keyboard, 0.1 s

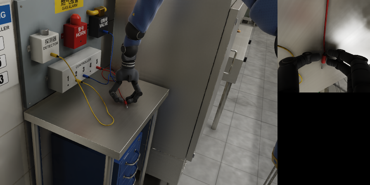R 24 693 1093, 3 99 -12, 96 1 29, 15, tips 0 -20 159, 15 18 160, -15 18 160. Base. Camera 701, 7 50 86, 99 -13 0

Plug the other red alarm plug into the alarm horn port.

> f2
